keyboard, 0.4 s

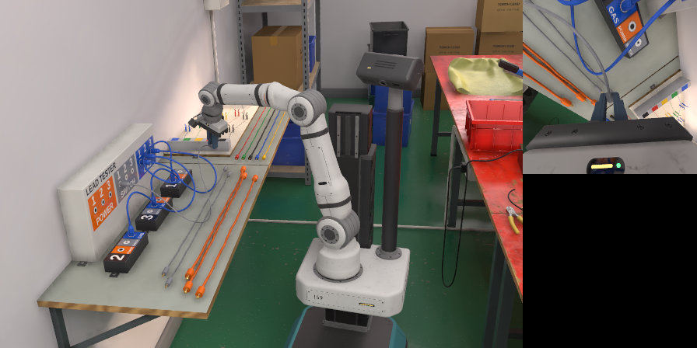R -216 743 1964, -8 94 34, -75 -29 60, 11. Base. Camera 897, -2 41 91, 100 5 0

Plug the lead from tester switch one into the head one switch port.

> a43 r31 w8 k13 e16 j18 x11
